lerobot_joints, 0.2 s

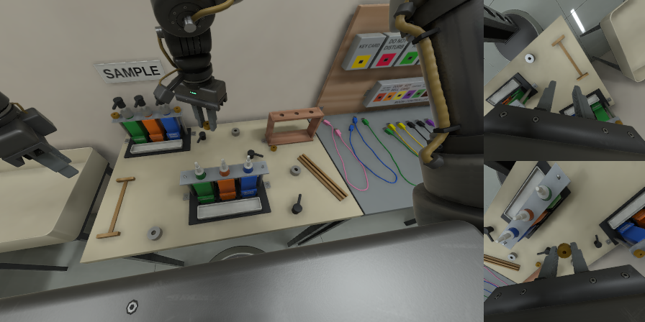R joints 132 -6 -115 92 -58 41 -139, 472 32 1017, 1 0 -100, 51 86 0, 25. L joints 149 49 -121 135 -76 36 121, 364 327 1037, 0 0 -100, 76 65 0, 33. Torso joints 630. Base. Camera 122 -11 1316, 58 -9 -81, -15 -99 0
{"right_j1.pos": 132.1, "right_j2.pos": -6.4, "right_j3.pos": -114.6, "right_j4.pos": 91.7, "right_j5.pos": -58.5, "right_j6.pos": 40.6, "right_j7.pos": -139.0, "right_grip.pos": 22, "left_j1.pos": 148.5, "left_j2.pos": 49.3, "left_j3.pos": -121.0, "left_j4.pos": 135.4, "left_j5.pos": -76.3, "left_j6.pos": 36.3, "left_j7.pos": 121.0, "left_grip.pos": 30, "t1.pos": 630.0, "forward.pos": 0.0, "left.pos": 0.0, "turn_left.pos": 0.0}

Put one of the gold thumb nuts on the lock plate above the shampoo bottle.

{"right_j1.pos": 135.4, "right_j2.pos": -9.9, "right_j3.pos": -110.2, "right_j4.pos": 94.4, "right_j5.pos": -56.2, "right_j6.pos": 42.5, "right_j7.pos": -144.7, "right_grip.pos": 20, "left_j1.pos": 148.5, "left_j2.pos": 49.4, "left_j3.pos": -121.0, "left_j4.pos": 135.4, "left_j5.pos": -76.3, "left_j6.pos": 36.3, "left_j7.pos": 121.0, "left_grip.pos": 30, "t1.pos": 630.0, "forward.pos": 0.2, "left.pos": 0.0, "turn_left.pos": 0.0}
